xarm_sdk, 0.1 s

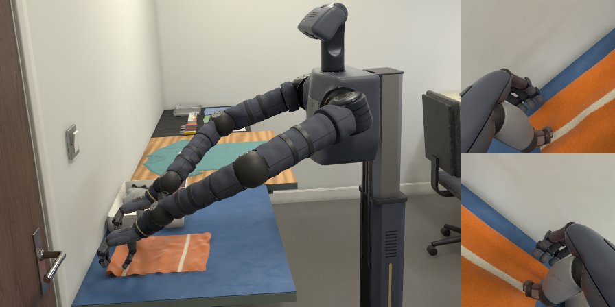R 732 -62 32, 27 0 -96, 96 0 27, 36, tips 15 21 124, 21 72 125, 4 72 125, -12 73 121, -28 75 109. L 751 155 32, 27 -6 -96, -94 20 -28, 36, tips 15 -21 124, 21 -73 125, 4 -73 125, -13 -73 122, -27 -75 110. Base. Camera 552 1682 748, -10 -96 -26, -99 12 -6
right.set_servo_cartesian([731.8, -62.3, 31.6, 164.3, 0.1, 90.1])
right.set_gripper_position(318)
right.move_thumb(14.9, 21.1, 124.3)
right.move_index(21.2, 72.2, 125.3)
right.move_middle(4.1, 72.0, 125.4)
right.move_ring(-12.4, 73.1, 121.5)
right.move_little(-27.8, 75.0, 109.1)
left.set_servo_cartesian([751.2, 154.7, 32.1, -164.0, 0.1, -102.2])
left.set_gripper_position(320)
left.move_thumb(14.8, -21.4, 124.1)
left.move_index(20.9, -72.6, 125.3)
left.move_middle(4.0, -72.5, 125.1)
left.move_ring(-12.6, -72.9, 121.8)
left.move_little(-27.5, -74.7, 109.7)
base.move(0.0, 0.0, 0.0)

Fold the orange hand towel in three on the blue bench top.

right.set_servo_cartesian([731.9, -62.3, 50.3, 164.8, 0.3, 89.6])
right.set_gripper_position(387)
right.move_thumb(14.9, 17.1, 124.3)
right.move_index(21.2, 76.2, 125.3)
right.move_middle(4.1, 75.9, 125.4)
right.move_ring(-12.4, 77.1, 121.5)
right.move_little(-27.8, 79.0, 109.1)
left.set_servo_cartesian([751.1, 154.7, 50.8, -165.1, -0.1, -102.2])
left.set_gripper_position(389)
left.move_thumb(14.8, -17.4, 124.1)
left.move_index(20.9, -76.5, 125.3)
left.move_middle(4.0, -76.5, 125.1)
left.move_ring(-12.6, -76.9, 121.8)
left.move_little(-27.5, -78.6, 108.7)
